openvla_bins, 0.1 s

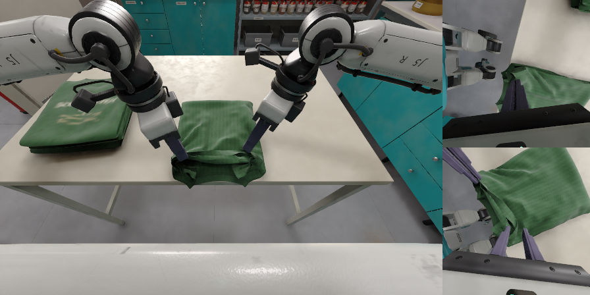R 82 -15 433, -24 56 80, 52 -62 59, 34. L -100 16 402, 13 58 81, -42 -71 57, 3. Base. Head 0 55. Camera 1224, 0 -57 -82

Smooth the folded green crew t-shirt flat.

128 130 128 126 135 136 63 128 128 128 128 128 128 0 128 128 128 128 128
